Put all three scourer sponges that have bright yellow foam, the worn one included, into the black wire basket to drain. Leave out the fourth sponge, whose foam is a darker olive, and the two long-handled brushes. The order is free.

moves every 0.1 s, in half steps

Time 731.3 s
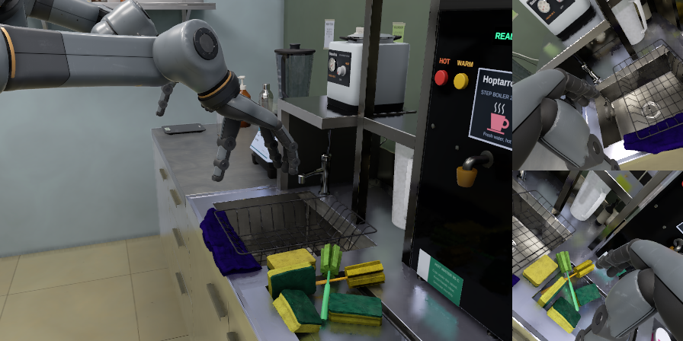C519 R498558429501600500589499546096t517487622i529606624m506607625r482607621e406504361 L459549511501600500412501453096t517513622i529394623m506393625r482393621e397505582

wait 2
Rr501490501
Rr504458495
Rr505437468
Rr504448448
Rr501476454
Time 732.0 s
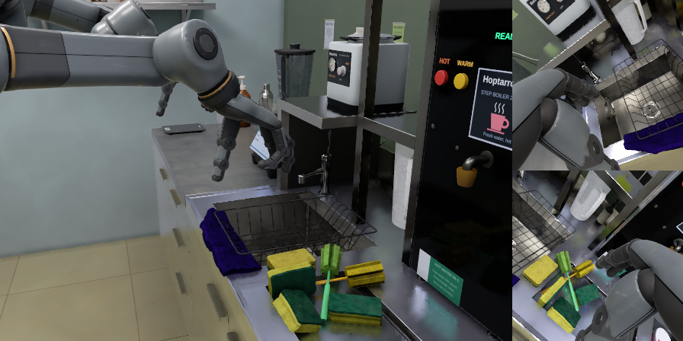C519 R498558429501600500589499546096t517487622i529606624m506607625r487544592e406504361 L459549511501600500412501453096t517513622i529394623m506393625r482393621e397505582

hold
Rr500500492
hold
R507500502499502501500t500506502i499494501m500494500 L494498505
R517500507497504503500t500511502i499489501m500488500 L485494511
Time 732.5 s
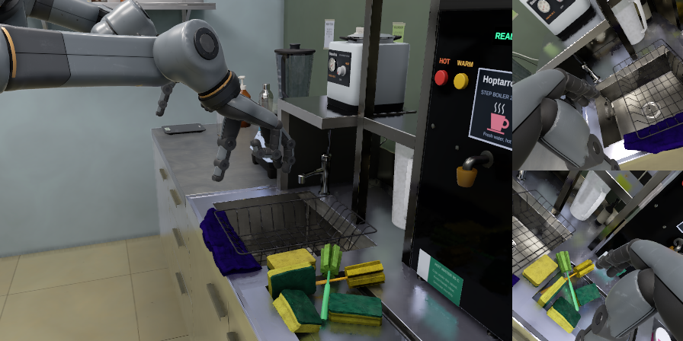C519 R499558429501600499589500546096t517488622i529604624m506606625r487540567e407504361 L459549511501600500412501453096t517513622i529394623m506393625r482393621e397505582

R536500513497508506500t500512502i499489501m500488500 L471486521
R556502520497514508500t500506500i500495500m500490500 L457480533
R567500523494516511500t500502500i500495500m500495500 L448476541
R567500523492516510500t500502500m500497500 L447476540
R557498518495514507500t499500500i500501500m500499500 L456480526500504500500e448534517
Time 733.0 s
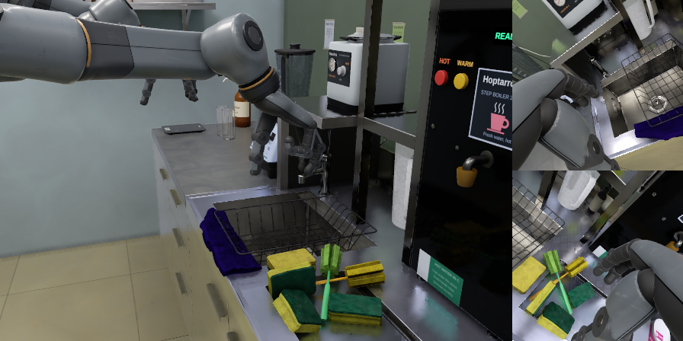C519 R511558433493600495593508536077t517499624i528592625m506592625r487540567e426503367 L449545519501600500412501453096t517513622i529394623m506393625r482393621e386503591

R539498513497510506500t500508501i500498501m500496500r500501499 L469484517e442616477
R521498505497506503500t500501500i500499500m500499500r500501500 L481492515500498500500e450620462
Rt500502500m500498500 L491498511501496501500e474560475
R500500500t500512500i500494500m500494499r500500498
Rt500499499i500501500m500502500r500499500
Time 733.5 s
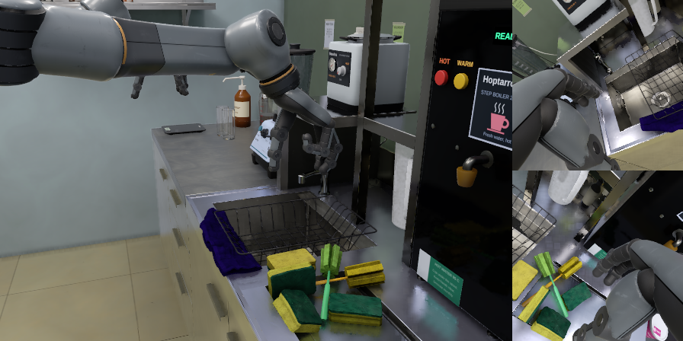C519 R519558435489599494595512529067t517505624i527589625m506588624r487541566e433503370 L443542524501600500412501453096t517513622i529394623m506393625r482393621e376521587

Rt500501500i500499500m500501500
Rt500494499i500503499m500505500r500500501
Rm500502500
Ri500502500
hold
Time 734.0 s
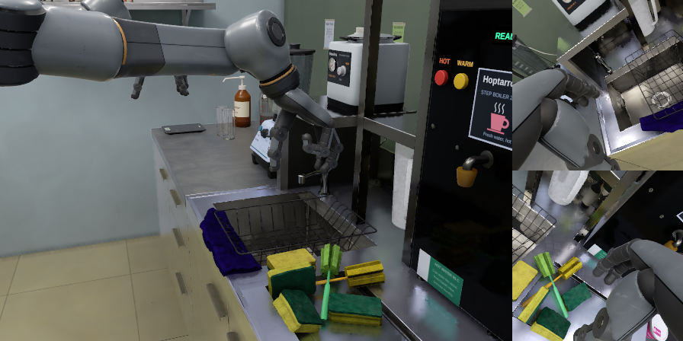C519 R519558435489599494595512529072t517503623i528591625m506591624r487540566e433503370 L443542524500600500412501453096t517513622i529394623m506393625r482393621e376522587

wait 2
L500502500
R499506501e501502499 L500506500e500508500
R499516501e501512499 L499516501e500518500
R500526500e500526500 L499528501e500528500
R500536500e500538500 L500536500e500536500
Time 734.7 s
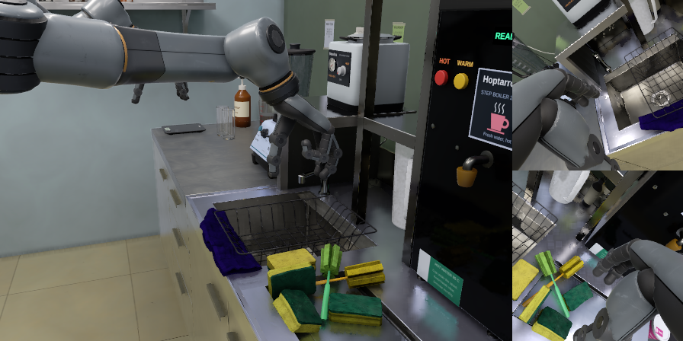C519 R518561435489599494595512530072t517503623i528591625m506591624r487540566e433506370 L443545524500600500412501453096t517513622i529394623m506393625r482393621e376525587

R500546500e499544501 L500544500e497542500
R500550500e499546501 L500550500e494544500
R500544500e500542500 L500546500e497540500
R500540500e500538500 L500540500e500538500
R500538500e500538500 L500538500e500538500
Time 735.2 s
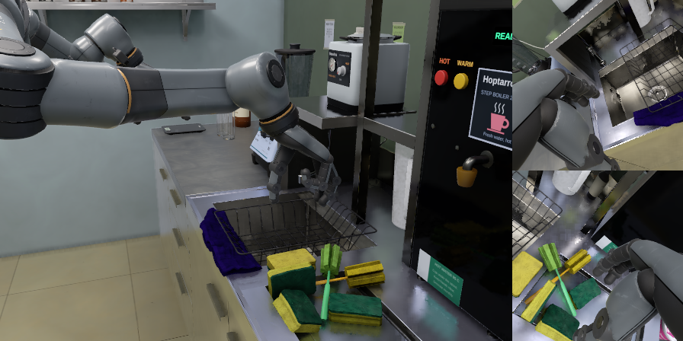C519 R519574435489599494595512529072t517503623i528591625m506591624r487540566e433518370 L443558524500600500412500453096t517513622i529394623m506393625r482393621e375536587

R500536500e500538500 L500538500e500538500
R500536500e500538500 L500536500e501538501
R500538500e500538500 L500536500e500538500
R500538500e500538500 L499538501e500538500
R500540500e500540500 L500540500e500540500
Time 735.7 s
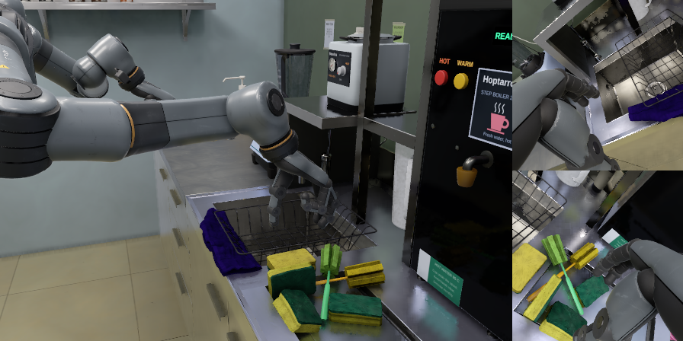C519 R519585435489599494595512529072t517503623i528591625m506591624r487540566e433529370 L443569524500600500412500453096t517513622i529394623m506393625r482393621e375547587

R499536501e500538500 L500538500e500540500
R499538501e500538500 L500538500e500538500
R500536500e500538500 L500536500e500538500
R500536500e500538500 L500536500e500538500
R500536500e500536500 L500536500e500538500
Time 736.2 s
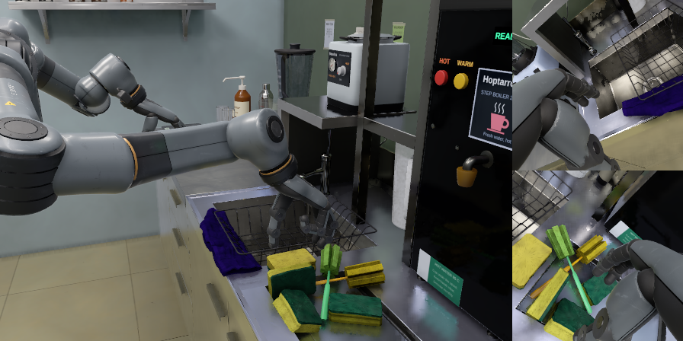C519 R519595435489599494595512529072t517503623i528591625m506591624r487540566e433539370 L443579524500600500412501453096t517513622i529394623m506393625r482393621e375558587

R500536500e500536500 L499536499e501536501
R500538500e500538500 L499538499e500538500
R500538500e500538500 L499538501e499538501
R500538500e500538500 L500538500e500538500
R500532500e499534499 L500532500e503536500
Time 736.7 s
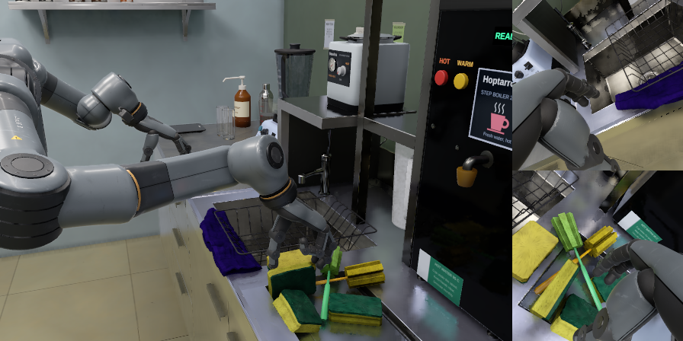C519 R519606435489599494595512529072t517503623i528591625m506591624r487540566e433550370 L443590524500600500412501453096t517513622i529394623m506393625r482393621e375568587

R500524500e500530497 L500524500e506534500
R500512500e500518497 L500512500e504520502
hold
hold
hold
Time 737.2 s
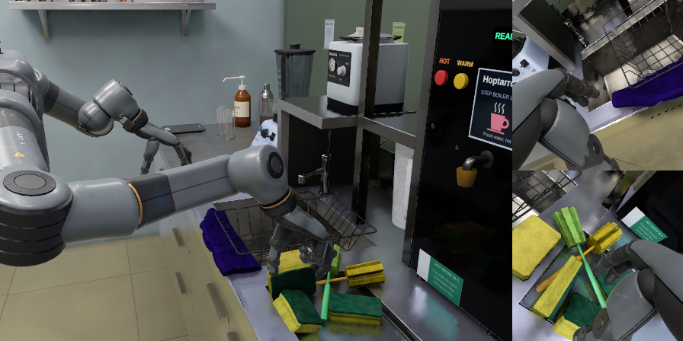C519 R519609435489599494595512529072t517503623i528591625m506591624r487540566e433554370 L443593524501600500412500453096t517513622i529394623m506393625r482393621e376573587

hold
R496510498
R492522497
R490538495501500499500
R492548494
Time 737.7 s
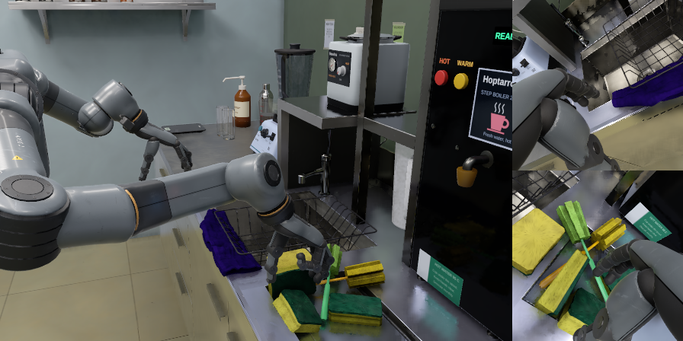C519 R517613435490599494595512530072t517503623i528591625m506591624r487540566e431555370 L443593524500600500412500453096t517513622i529394623m506393625r482393621e376573587

R493546495
R496538498
R496532498
R497524500
R497514500
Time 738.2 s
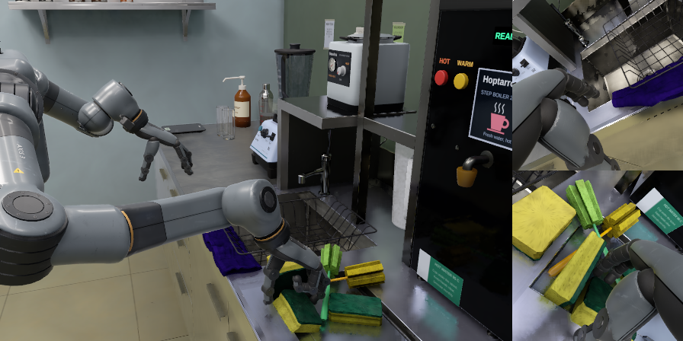C519 R516623434490599494595512530072t517503623i528591625m506591624r487540566e430560371 L443593524500600500412500453096t517513622i529394623m506393625r482393621e376573587

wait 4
R500500497
hold
hold
hold
Rt500506500i500495500m500494500
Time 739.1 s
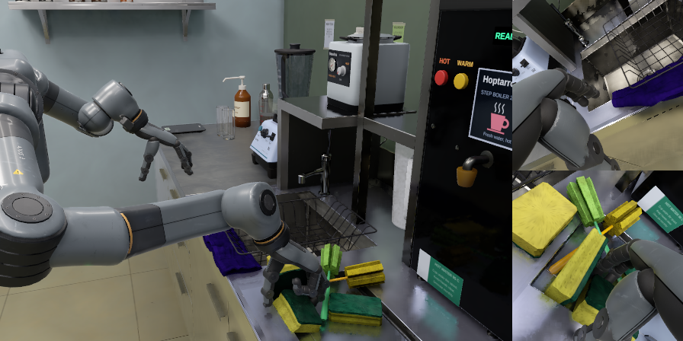C519 R516624434490599494595512530072t517503623i528591625m506591624r487540566e429560370 L443593524500600500412500453096t517513622i529394623m506393625r482393621e376573587

Rt500512500i499490500m500489500
Rt500513500i499489500m500488500
Rt500505500i499494500m500497500
Rt500503500i500499500m500498500r500500499
Rt500505500i500499500m500497500r500500497
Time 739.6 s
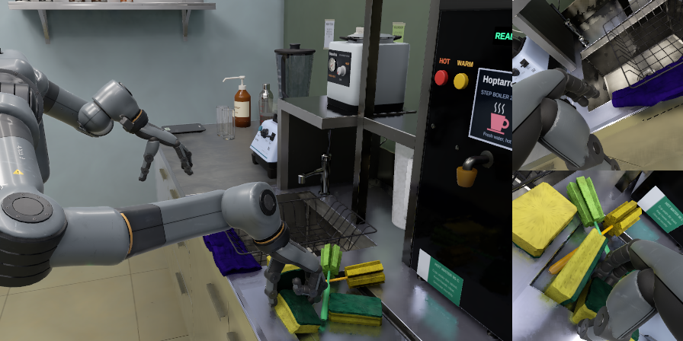C519 R516624434490599494595512530051t517513624i527580625m506582625r487540566e429560370 L443593524500600500412500453096t517513622i529394623m506393625r482393621e376573587

hold
Ri500498500r500500497
Rt500505499i500497499m500496499r500500497
hold
Ri500498500r500501498
Rt500504500i500498500m500497500r500501498
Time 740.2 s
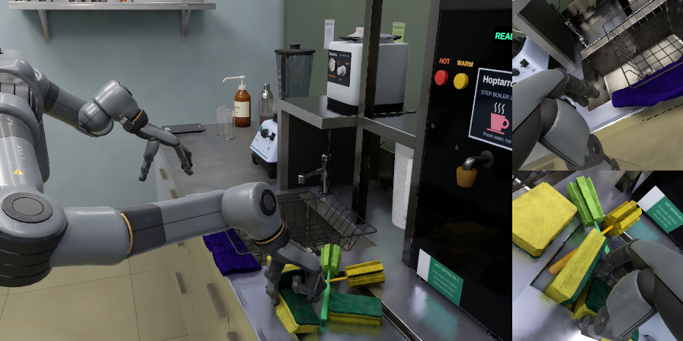C519 R516624434490599494595512530044t517518623i526578624m506578624r487541561e429560370 L443593524500600500412500453096t517513622i529394623m506393625r482393621e376573587

R500494500m500497500
R500482500m500497500
R500466500t500505500i500498500m500496500
R499450499
R500436503i500498500
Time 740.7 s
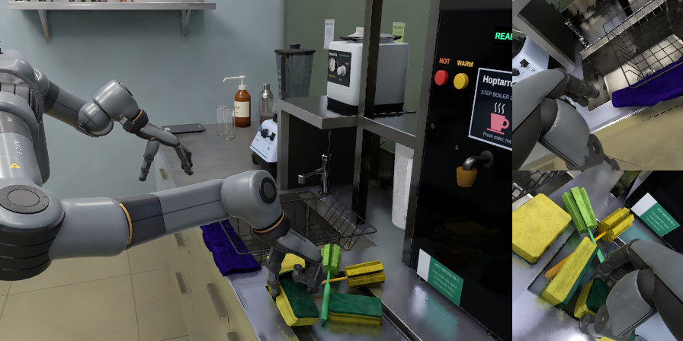C519 R516619434490599494595511530041t517519624i526576624m506576625r487541560e430557369 L443593524500600500412500453096t517513622i529394623m506393625r482393621e376573587

R501430510t500503499r500500501
R502438511r500500502
R501458513t500502499
R501478510t500502500r500499502
Rt500501500m500498500r500499502
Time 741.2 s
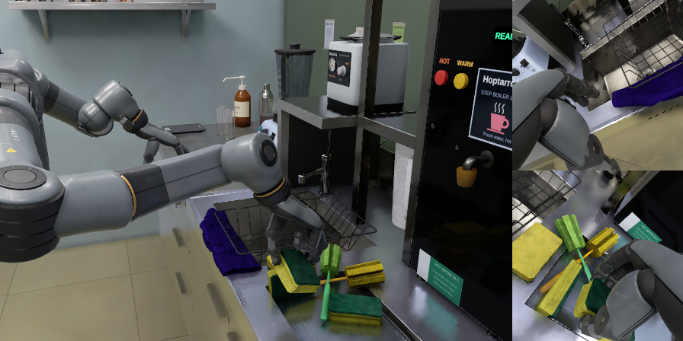C519 R516603436490599494595511529041t517518623i526576624m506575625r487541562e432552369 L443593524500600500412500453096t517513622i529394623m506393625r482393621e376573587

Rr500500503
R500500500r500500502
Rr500500502
R498498507t500506499i500498500m500497499r500500501
R496496522501498499500t500507499r500500498
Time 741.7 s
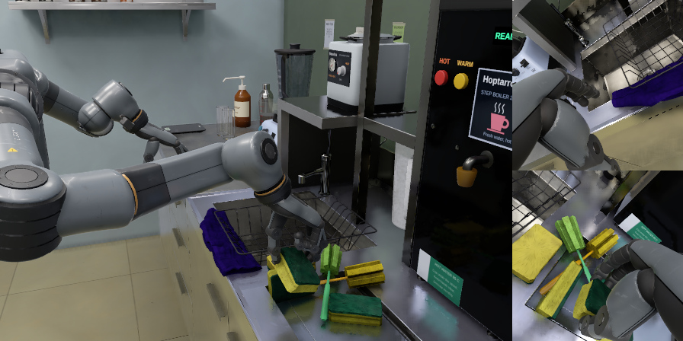C519 R516603437490599494595511529042t517517624i526576624m506575625r487540565e432552369 L443593524500600500412500453096t517513622i529394623m506393625r482393621e376573587

R493492546502498496500r500500497
R491488570500500494500m500497499
R488488589502500493500r500500497
R485494600505500493500r500501498
R485500605505500493500r500501498
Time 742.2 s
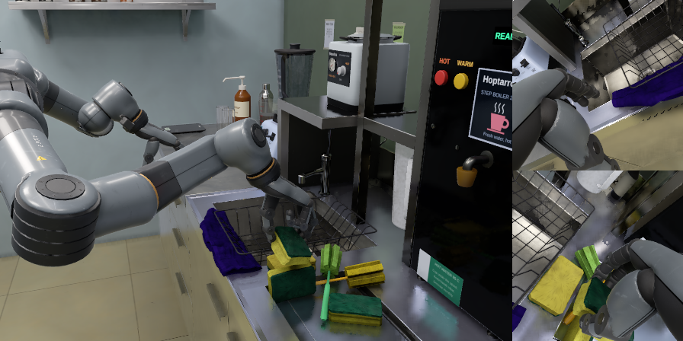C519 R514601457495600496595506530038t517520623i526575624m506574624r487541561e440558376 L443593524500600500412501453096t517513622i529394623m506393625r482393621e376573587

R485502608503498492500
R485502608505498490500
R483504607506500492500
R483506604505500493500e537534574
R485508605503500492500
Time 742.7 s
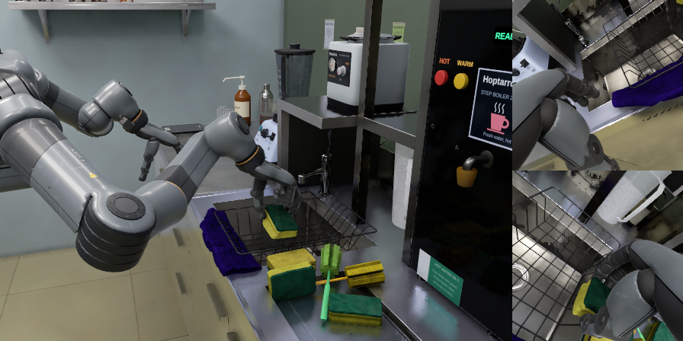C519 R510602486502600500595498531038t517520623i526575624m506574624r487542560e452570395 L443593524500600500412501453096t517513622i529394623m506393625r482393621e376573587

R487522596505500490500
R488542579505500490500
R490564552505500493500
R496580525503498494500
R498578507503498497500
